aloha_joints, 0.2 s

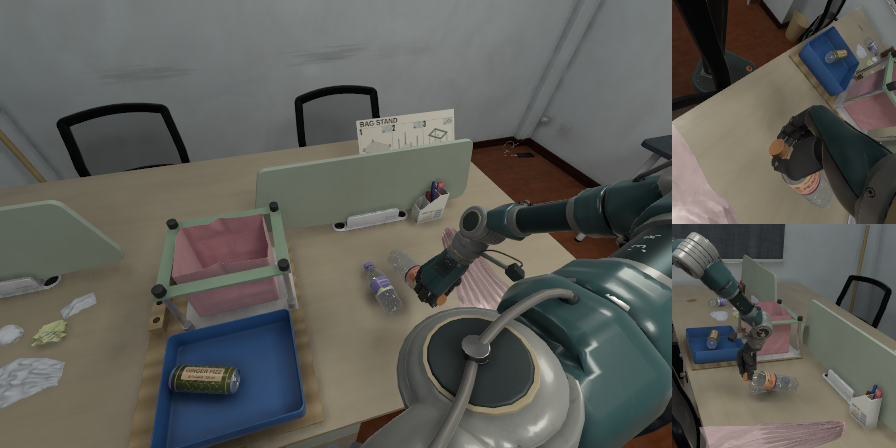R joints 68 116 -116 100 128 -47 -112, 147 -513 885, -7 -19 -98, 37 91 -21, 23, tips 14 25 124, 21 65 126, 4 62 125, -13 64 121, -28 60 109. Torso joints 790. Base. Head -50 45. Camera 102 -69 1514, 46 -54 -71, -76 -64 0
[1.180, 2.021, -2.021, 1.747, 2.238, -0.821, -1.962, 0.24, 0.014, 0.025, 0.124, 0.021, 0.065, 0.126, 0.004, 0.062, 0.125, -0.013, 0.064, 0.121, -0.028, 0.060, 0.109, 0.790, 0.000, 0.000, 0.000, -0.870, 0.785]

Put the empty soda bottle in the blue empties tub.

[1.169, 2.022, -2.007, 1.778, 2.224, -0.792, -1.920, 0.09, 0.016, 0.043, 0.120, 0.020, 0.053, 0.123, 0.004, 0.056, 0.123, -0.013, 0.064, 0.121, -0.028, 0.060, 0.109, 0.790, 0.000, 0.000, 0.000, -0.869, 0.786]
